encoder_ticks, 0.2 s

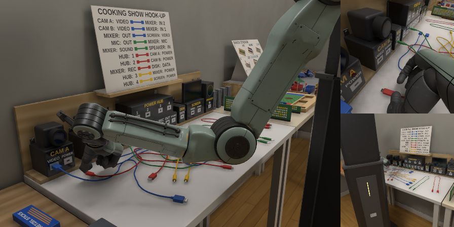R joints 17 21 84 -44 -102 123, 572 -319 32, 33 -33 -88, -77 -63 -5, 10, tips 22 36 129, 24 77 130, 8 52 89, -13 49 80. Torso joints 644. Base. Camera 624 500 426, -33 -90 -27, -94 35 -1
2239,2292,3009,1548,889,3446,10,22,36,129,24,77,130,8,52,89,-13,49,80,644,0,0,2048

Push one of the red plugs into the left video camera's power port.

2241,2294,2997,1550,899,3451,10,22,36,128,24,76,131,7,52,90,-13,49,79,644,0,0,2048
